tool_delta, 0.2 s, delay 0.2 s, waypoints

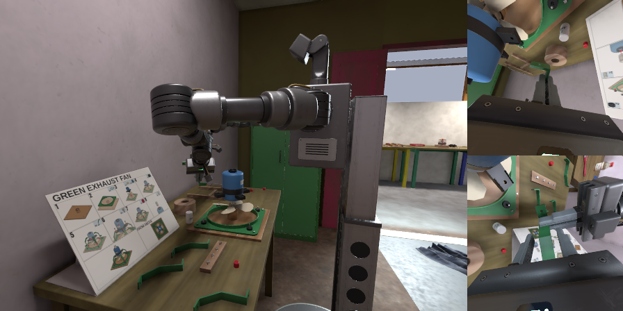R -162 213 971, -6 69 -72, 17 -71 -69, 45. L -149 236 945, -18 71 69, -97 1 -25, 3. Base. Camera 459, 0 14 99, 100 0 0

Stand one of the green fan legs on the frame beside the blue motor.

R499500499500500499455 L501500500500500499497 B500500500
